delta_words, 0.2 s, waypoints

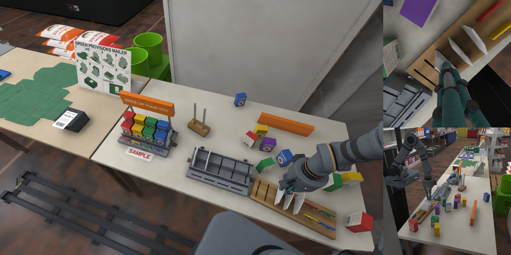R 382 719 210, 0 100 0, 88 0 -47, 9. Base. Camera 818, 0 81 59, 100 0 0

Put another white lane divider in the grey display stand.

R left 14 up 29 away 8 ccw 1 close 2
